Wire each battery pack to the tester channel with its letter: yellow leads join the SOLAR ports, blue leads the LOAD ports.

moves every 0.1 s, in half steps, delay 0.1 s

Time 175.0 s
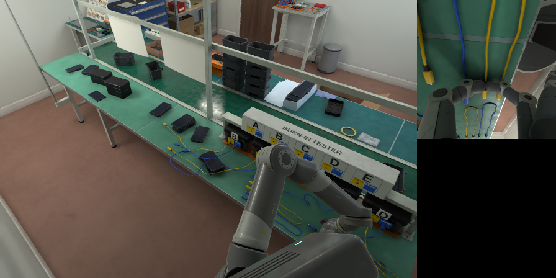C542 R613779385479597513435496424000t500486658i530625657m500508661r470624657e548655393

R500498500t500504498i500495504r500493506
R500488500i500495504r500492506
R500478500i500495504m500494497r500492506
R500470500t500505498i500492506m500493496r500492506
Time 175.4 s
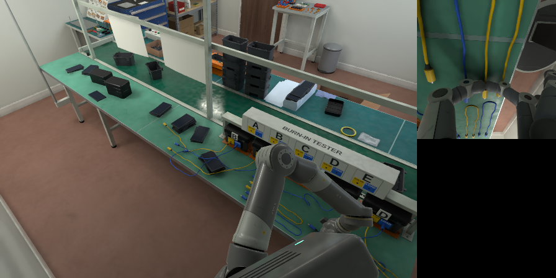C542 R613777385480597513435496424000t500486658i530619661m500508660r470617663e548654393

R500460500t500504498i500492506m500494497r500492505
R500448500i500492506r500492505
R500450500i500492505r500492505
R498466499i500493504r500492505
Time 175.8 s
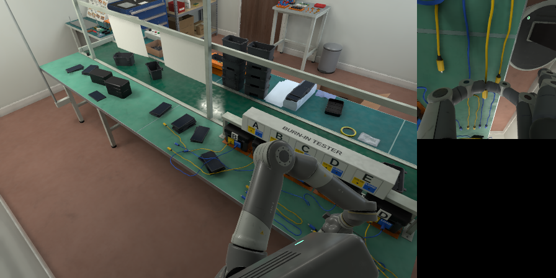C542 R613767385480597513435497424000t500486658i530610668m500508661r470607670e545648391

R500482500i500494503r500493504
Ri500494503
Ri500494503r500497501
Ri500495503
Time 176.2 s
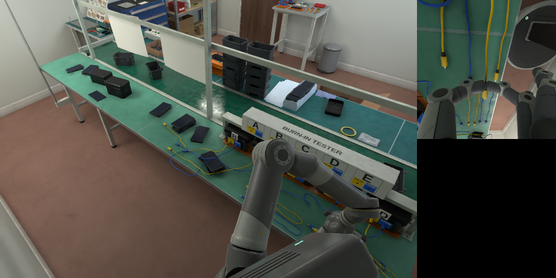C542 R613764385480597513435496424000t500486658i530602673m500508661r470599674e544645389

hold
hold
R494480509500504500500e485492500
R485456519500508500500
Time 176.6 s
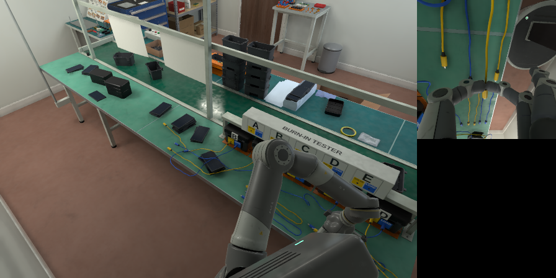C542 R613764385479597513435496424000t500486658i530598675m500508661r470598675e544645389

R474430528500512500500
R468412535500518500500i500499500m500493496r500499501
R466400541500520500500t500505497m500492495r500498501
R463396544499520502500t500506497i500498501m500490495
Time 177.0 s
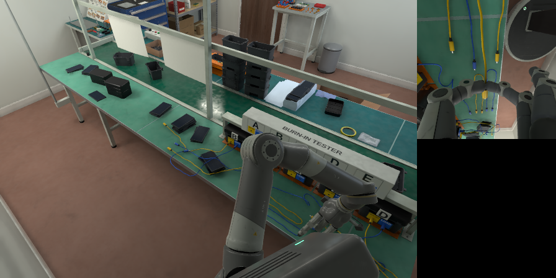C542 R607747392482597516426497432000t500486658i530597675m500508661r470598675e534636386

R463396544499520502500t500507496i500498501m500489494r500498501
R463398544500522500500m500488493e438454461
R460410549500530500500t500508495e437464465
R457434555499540502500i500499500r500499500e439474471
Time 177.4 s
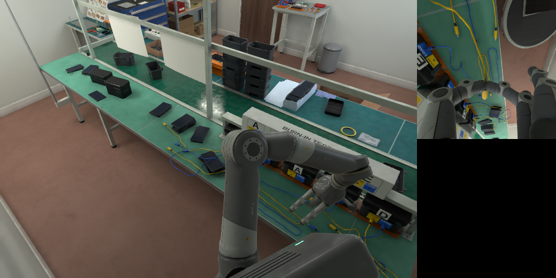C542 R599724402485597519416497446000t500486658i530596676m500508661r470596676e519623377

R461492552499552502500e447498496
R469550548502560501500e453524523
R480582542500562500500
R495588534501564498500
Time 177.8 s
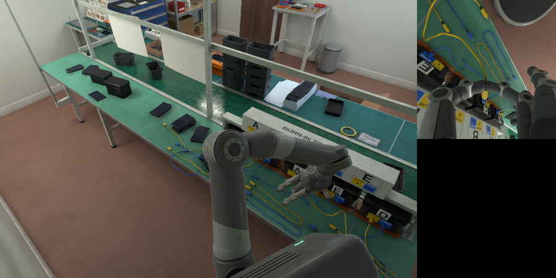C542 R591726413493597523401497485000t500486658i530595676m500508661r470595676e506623375

R527584522499562496500
R562580508498558493500
R583580499498552491500
R586580496496546491500
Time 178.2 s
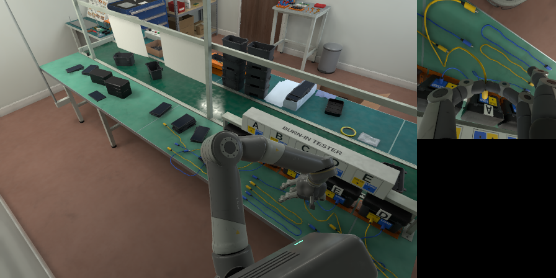C542 R599745417507597522405500531000t500486658i530595676m500508661r470595676e505635387

R584582495496542493500
R580582503496536493500
R571570515497526495500
R559552528499514496500e545562526
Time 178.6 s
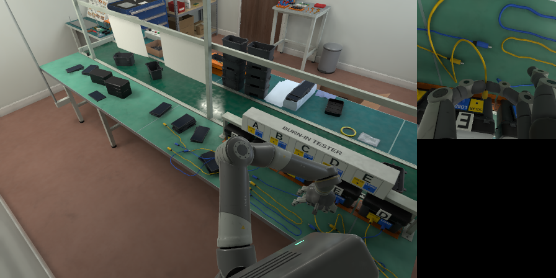C542 R618762418517597514419506558000t500486658i530595676m500508661r470595676e515651398

R538532527501506496500e526544517
R520516518
R508504508t500507496m500489494
Rt500505498i500499500m500493496r500499501
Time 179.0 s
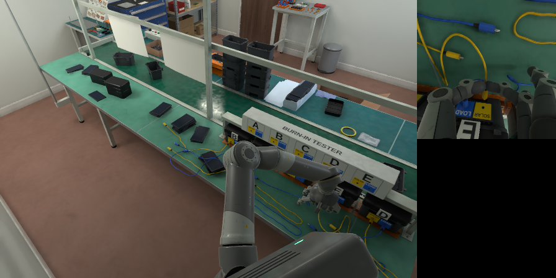C542 R625769423519597513422507562000t500486658i530595676m500508661r470595676e522661402

Rt500504498i500501500m500494497r500501500
Ri500502499
Ri500503499r500503499
Ri500504498r500504498
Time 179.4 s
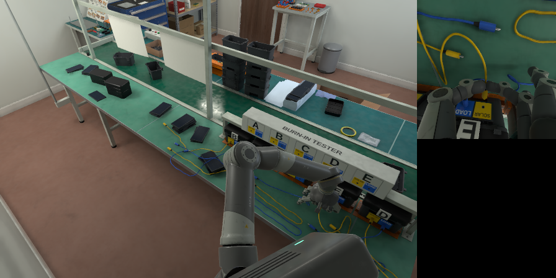C542 R625769423520597514422507562000t500486658i530596676m500508661r470595676e522661402

hold
Ri500503498r500503498
R502498501
R510494509497500503500
R518492519495500505500
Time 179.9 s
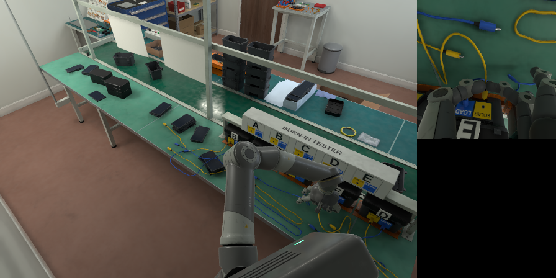C542 R625768423520597514422507562000t500486658i530600674m500508661r470600674e522661402

R519492522493500504500
R516492519495500505500
R512498516i500501500r500501500
R511506511
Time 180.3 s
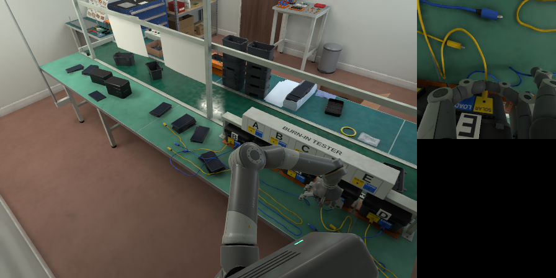C542 R629767427516598509422507562000t500486658i530600673m500508661r470600673e528663402

R510508511
R508506510
R504504507
R503500505
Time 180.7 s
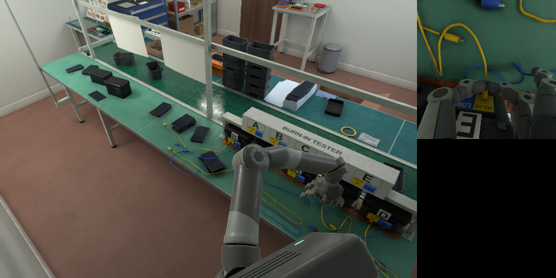C542 R631768430516598509422507562000t500486658i530601673m500508661r470601673e530665402

R502496507i500501500r500501499
R502494509i500502499r500502499
R505496512i500504498r500504498
R507498512m500493496
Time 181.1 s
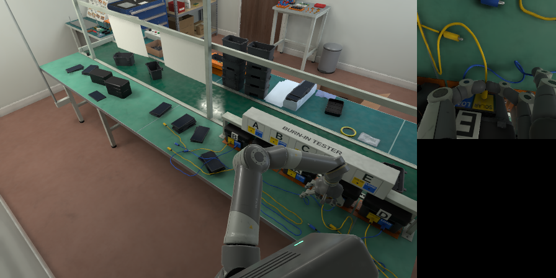C542 R631768430516598509422507562000t500486659i530602673m500508661r470602673e531665402

R510498515t500505497i500502499
R512496518t500506496m500491495
R510496517501498498500i500499500r500499500
R509496515t500507496i500498501m500490494r500498501
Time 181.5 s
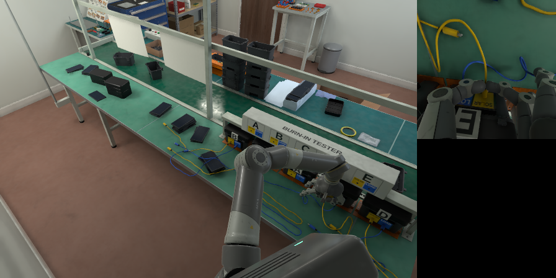C542 R633768432515598509422507562000t500486659i530605671m500508661r470605671e532666402

Ri500497501m500489494r500497501
Rt500508495i500496502m500488493r500496502
Ri500495502r500495502
Rt500509495i500495503m500487492r500495502
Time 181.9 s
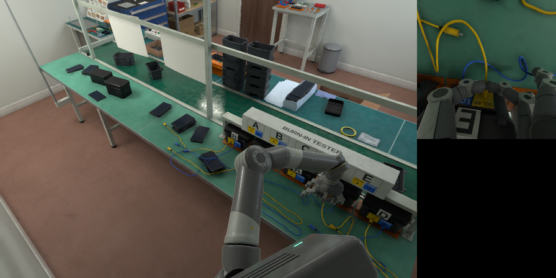C542 R633768432515598508421507561000t500486659i530602673m500508661r470602673e532667402

hold
Ri500496502r500497502
hold
hold
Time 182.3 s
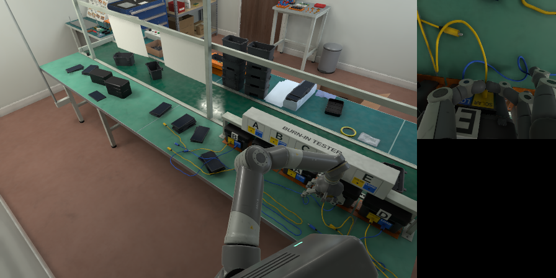C542 R633768432515598508421507561000t500486659i530597675m500508661r470597675e532667402

hold
R502498507
R496500499t500508495
R497500497t500505496i500507496m500493495r500507496
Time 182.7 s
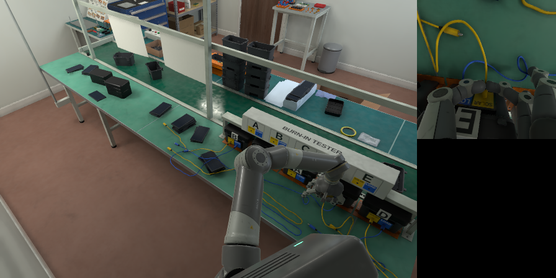C542 R633768432516598509422507562000t500486659i530595676m500508661r470596676e532666402

Rt500498498i500520489m500503498r500517491
Rt500494499i500522487m500510499r500522486
Rt500493500i500516489m500511500
R498498499t500495500i500512490r500514489
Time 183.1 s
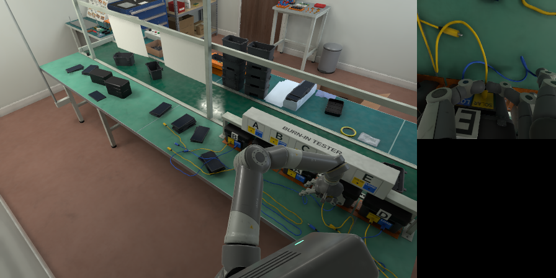C542 R632768432516598509421507561003t500484658i530612667m500511659r470611668e531666402

Ri500508493m500503501
hold
hold
hold
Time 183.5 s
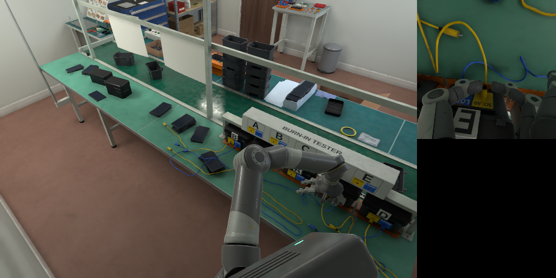C542 R632768432516598509421507561016t500480657i530624657m500519660r470624657e531666402

R487496486
R475488471
R460470454500498500500
R453458442500490500500
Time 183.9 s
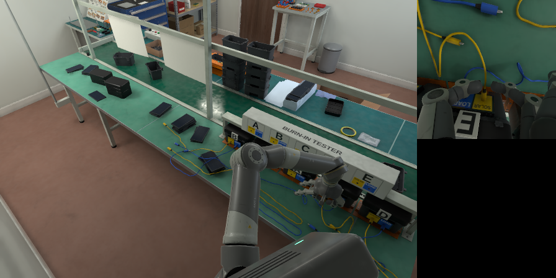C542 R628766427516598509421507561016t500480657i530624657m500518660r470624657e528663402

R457454435501468502500
R466460435503446503500
R474470435503436503500e505450472
R477480440501436504500
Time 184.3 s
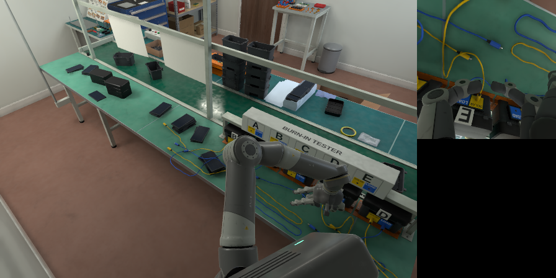C542 R619756413512598516406505535016t500480657i530624657m500518660r470625657e521649397

R479488445501436504500
R484494444503434505500
R482498443502434507500
R479500447500436506500
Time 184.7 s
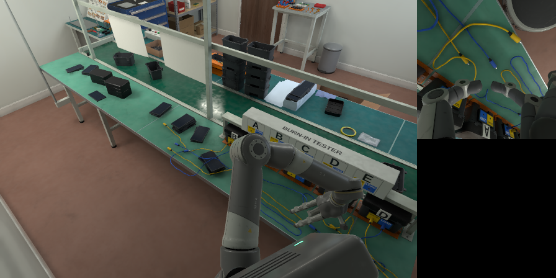C542 R615754400499598521401503485016t500480657i530624657m500518660r470625657e526642391

R479504447501434504500
R479508445501434504500
R481510445498436506500e525510500
R481514447498438506500e521516506
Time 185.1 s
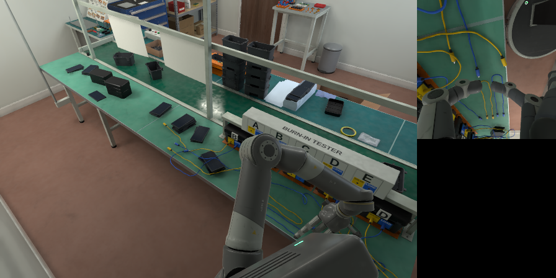C542 R610755388486597518421500439016t500480657i530624657m500518660r470625657e533639388

R483516456499444504500
R485516463499456504500
R490510475497470503500
R495506488498484501500
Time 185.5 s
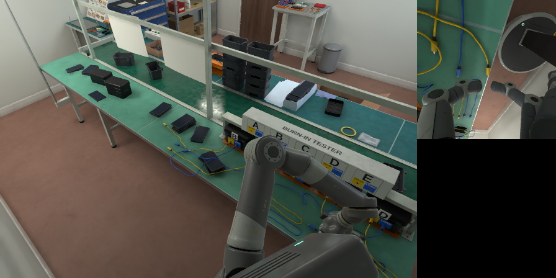C542 R606759379477597509451497413016t500480657i530624657m500518660r470625657e537642390

hold
R499500498
R501500498
hold
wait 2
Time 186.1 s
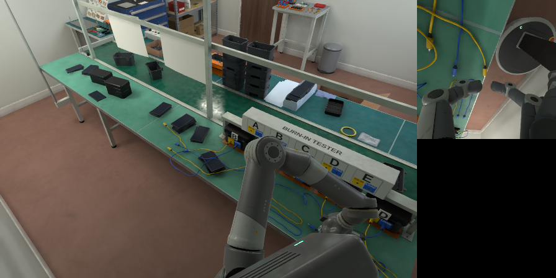C542 R606759378477597508455496411016t500480657i530624657m500518660r470625657e538643390

R500520500
R500542500
R500562500
R498572499501498498500
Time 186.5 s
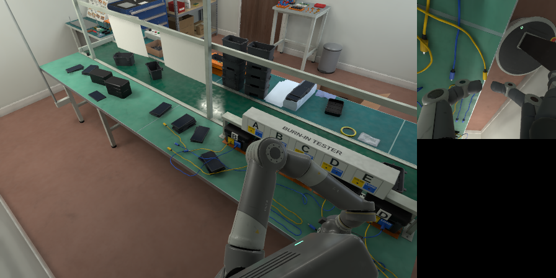C542 R606765378477597508455496411016t500479657i530624657m500518660r470625657e539646391

R498560499
R498542499
R500526500
R500516500
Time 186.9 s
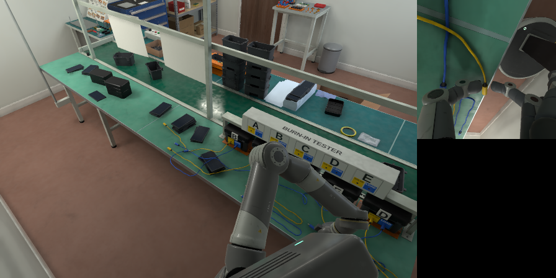C542 R605778378477597508455496411016t500479657i530624657m500518660r470625657e543654394

R500508500
hold
hold
Rt500505501m500495500
hold
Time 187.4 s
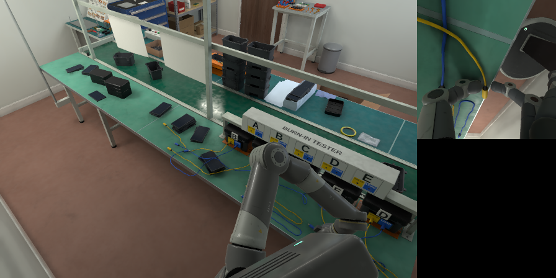C542 R605779378477597508455497411015t500480657i530624657m500518660r470625657e543655395

Rm500495500
Rt500504500m500494500
Rm500495500
Rt500504500m500494500
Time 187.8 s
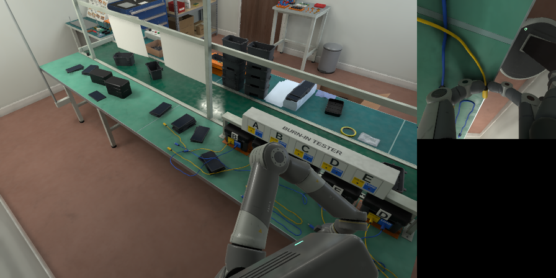C542 R605779378477597508455497411003t500485658i530624657m500511661r470625657e543655395

Rt500504500
Rt500501499m500497498
Rt500503498i500497503m500493496r500497503
Ri500496504r500495504
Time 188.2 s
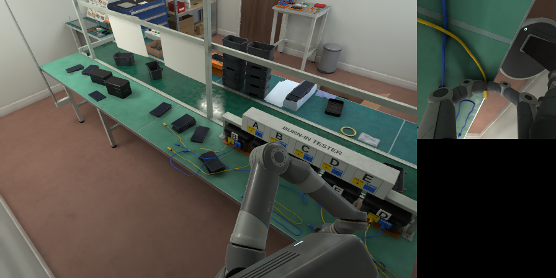C542 R605779378477597508455497411000t500486658i530624657m500509661r470625657e543655395

R500496500i500494505r500495504
R500488500i500492506r500495504
R500478500i500492506r500492506
R501470498i500492506r500492506
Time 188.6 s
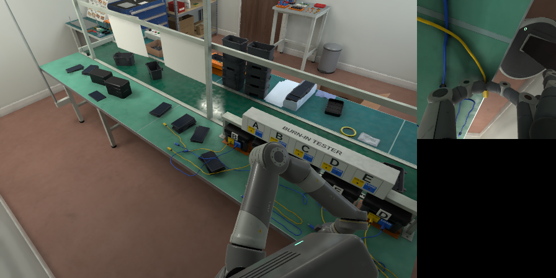C542 R605777378477597508455497411000t500486658i530616663m500509660r470618662e543654395

R501460498i500493505r500493505e489480493
R500448500i500494504r500495503e484472490
R499450502e485470488
R500466500r500496502e492480492
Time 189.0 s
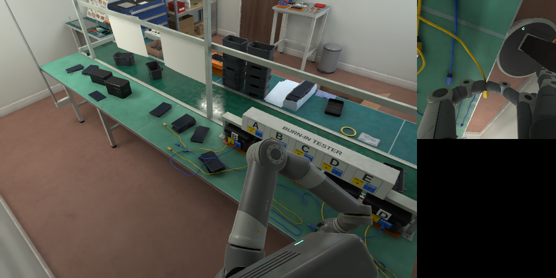C542 R605768378478597508455497411000t500486658i530608669m500509660r470609669e540649393

R500482500r500498501e497492497
hold
hold
hold
R503478503501506502500
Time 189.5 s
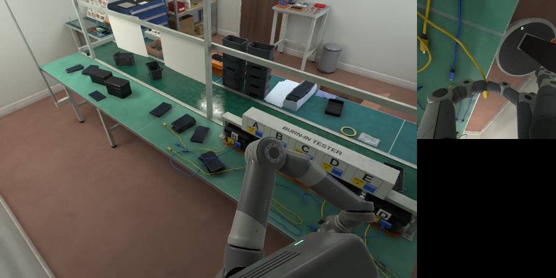C542 R605764378477597508455497411000t500486658i530607670m500509660r470607670e539646392

R507450506503514505500
R510422509505522505500
R513400512505530505500
R515388514504532507500i500501499r500501499
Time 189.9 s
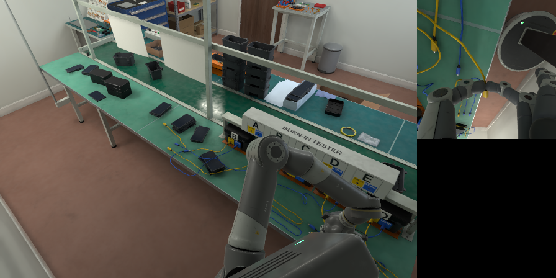C542 R607754379476596512446497416000t500486658i530607670m500509660r470607670e539639387

R514384516506532508500i500502498r500503499
R515382514508532508500i500504498r500504498e492444446
R515382514508534508500i500504498r500504498
R516382517508534508500i500503498r500503498
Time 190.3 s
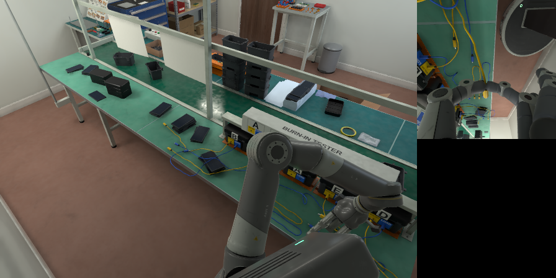C542 R610728383475594522427497432000t500486658i530610668m500508660r470610668e536625376

R514382516509534506500i500502498
R515382514509534504500
R512382516509534504500
R506386524509536504500
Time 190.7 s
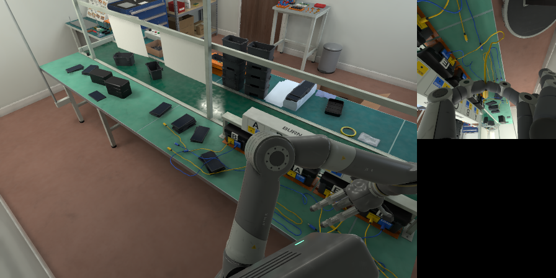C542 R613701386479592534411497454000t500486658i530613666m500508660r470613666e532614362

R498398532509540504500
R477442539505536503500
R463486546501532502500
R458508549499530502500
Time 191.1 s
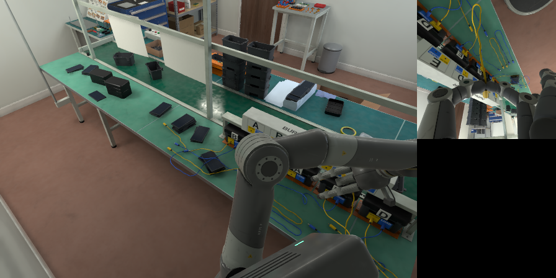C542 R612681393488589544402496481000t500486658i530613666m500508660r470613666e523607351

R453514552499530502500e427512526
R444522555498532501500e413528547
R435530566496534501500e405534545
R429534572495538503500
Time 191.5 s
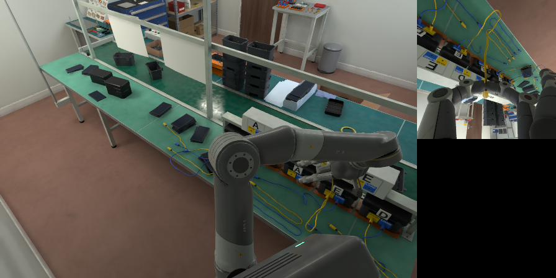C542 R602684404498590544400495506000t500486658i530613666m500508660r470613666e507610356

R426540576497544503500
R461554560495542505500
R508570533494534507500
R560572501496524507500
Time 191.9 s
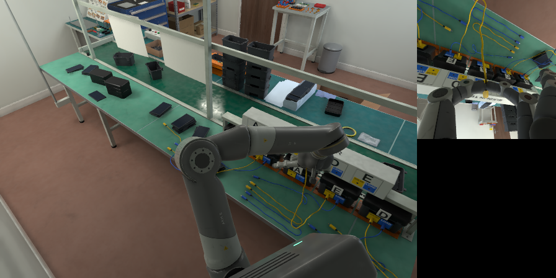C542 R588694420510591540407494537000t500486658i530613665m500508660r470613666e488619365

R587566476496514507500e579520552
R599560464497506505500e599520549
R601560463497504505500e603524542
R599562464497506505500e606530538
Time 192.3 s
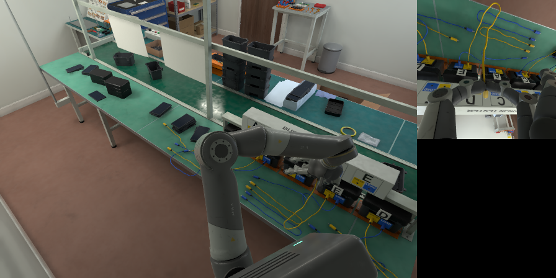C542 R605709417510593535414490549000t500486658i530613665m500508660r470613666e503625377

R599562464497506505500e607534533
R600562465497506505500e609540527
R599560468498506506500e606548520
R586554490499506504500
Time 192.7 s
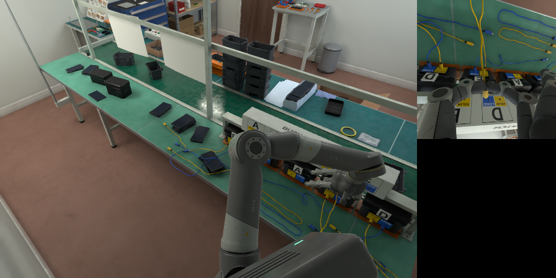C542 R627723409506595531416488554000t500486658i530613665m500508660r470613666e527632384

R571544513
R548528523
R524514519
R508504510r500501499
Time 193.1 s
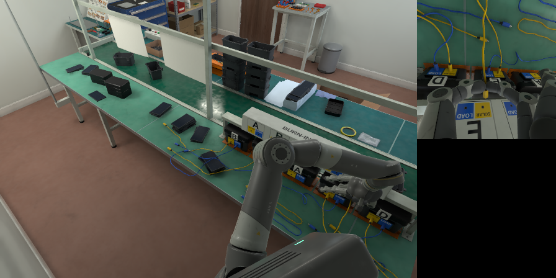C542 R643734410504595530418486556000t500486658i530613665m500508660r470613666e544642387

Ri500499501r500500499
Ri500497502r500498501
R500498500i500495503r500496503
Ri500495503r500495503
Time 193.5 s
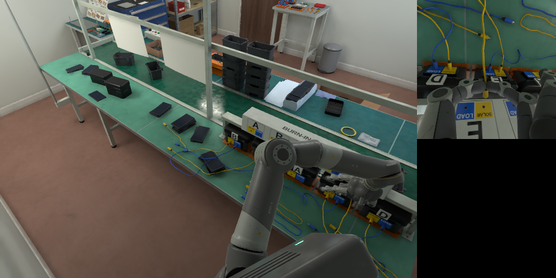C542 R644734411505595531418486556000t500486658i530612667m500508660r470612666e545643387

Rr500496503
hold
hold
R511494511497500503500i500498501r500498501
R523490523493500504500
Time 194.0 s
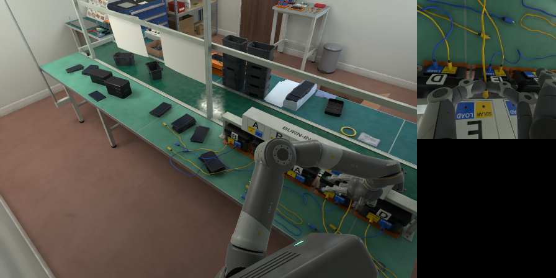C542 R644734412505595531418486556000t500486658i530608669m500508660r470608670e545643387

R524490525492500506500
R521492524495500505500
R516498517
R509506515
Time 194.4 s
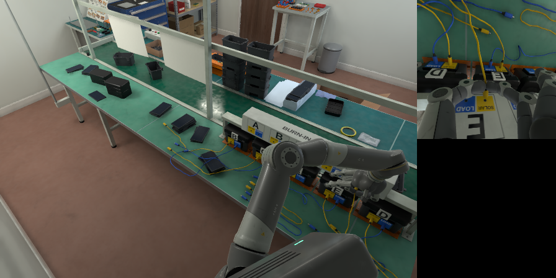C542 R649732417502597526419486557000t500486658i530606670m500508660r470606670e551647387

R505506512500500500500
R506506510
R506504508
R502500509
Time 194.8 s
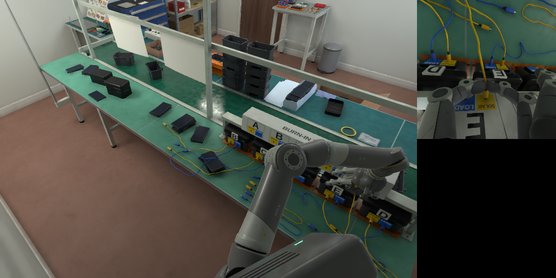C542 R650733419501597525419486557000t500486658i530606670m500508660r470606670e554649387

R497496512i500501500r500501499
R494496515i500502499r500502499
R498496514i500503499r500503498
R504496516t500504498i500502499m500493497r500503498
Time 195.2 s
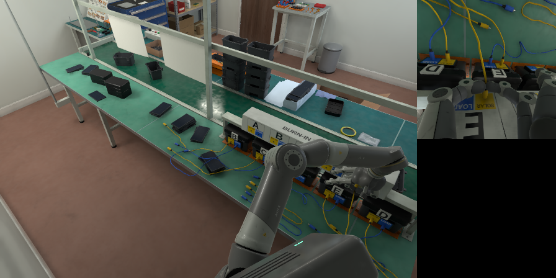C542 R650733421501597525419486557000t500486658i530608669m500508660r470607670e553649387

R510496517m500493496r500501499
R509496519t500505497i500499500m500492496
R508498517t500506496m500491495r500499501
R510496517i500498501r500498501
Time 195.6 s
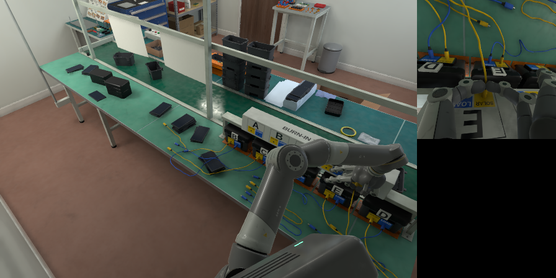C542 R651733422501597524419486557000t500486659i530609669m500508660r470609668e555650387

Rt500507496i500498502m500490494r500497502
R509496519i500497502m500489494r500497502
Ri500496502m500488493r500497502
Rt500508495i500496502r500496502
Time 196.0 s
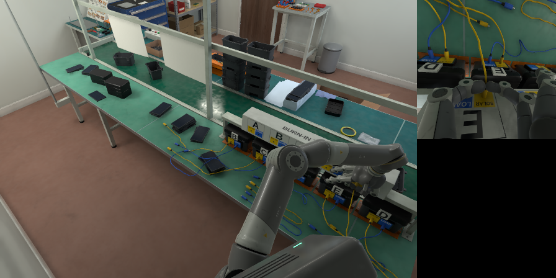C542 R651733422501597524419486557000t500486658i530606671m500508660r470606670e555650387

Ri500496502m500487492r500496502
Rt500509495i500496502m500486492r500496502
R508496517i500496502m500485491r500496502
R502496509t500510494i500496502r500496502
R496498501r500497502
R496500499t500506495i500505498m500491493r500505498
